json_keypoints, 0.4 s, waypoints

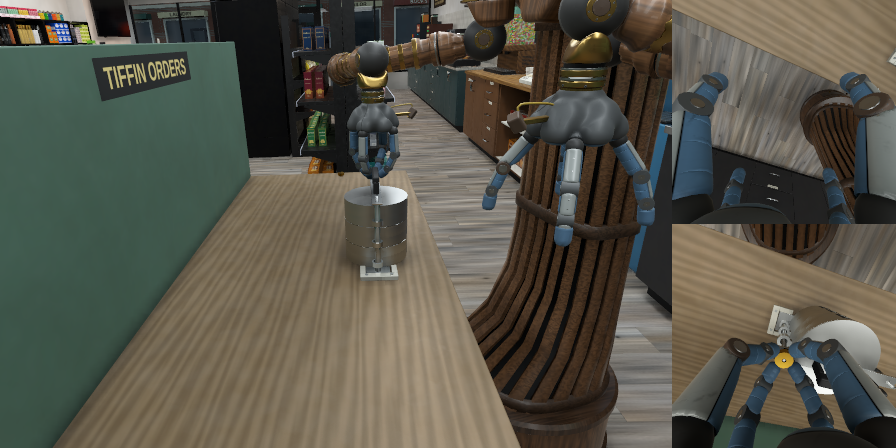R 511 -22 207, 0 0 -100, 69 72 0, 25, tips 0 -23 179, 23 0 179, 0 22 180, -21 0 180. L 377 539 278, 0 0 -100, 79 -61 0, 195, tips 0 110 179, 110 0 179, 0 -110 179, -110 0 179. Base. Camera 863 1109 537, -19 -91 -38, -97 23 -5
{"right": {"points": [510.8, -22.3, 327.2, 495.5, -38.6, 207.2, 526.3, -6.3, 207.2], "thumb": [0.0, -22.7, 179.2], "index": [22.9, 0.4, 179.1], "middle": [0.4, 21.5, 179.7], "ring": [-21.3, -0.4, 179.6]}, "left": {"points": [377.4, 538.9, 397.7, 462.7, 473.3, 277.7, 291.6, 604.1, 277.8], "thumb": [0.0, 109.7, 178.8], "index": [109.8, 0.0, 178.8], "middle": [0.0, -109.8, 178.8], "ring": [-109.8, 0.0, 178.8]}, "base": [0.0, 0.0, 0.000]}

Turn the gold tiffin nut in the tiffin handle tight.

{"right": {"points": [510.9, -22.3, 326.9, 501.7, -31.9, 206.9, 519.8, -13.1, 206.8], "thumb": [0.0, -2.3, 169.0], "index": [-3.7, -1.0, 164.2], "middle": [0.8, -1.6, 164.7], "ring": [1.6, -0.2, 164.6]}, "left": {"points": [377.4, 538.8, 397.7, 462.7, 473.3, 277.6, 291.6, 604.1, 277.8]}}
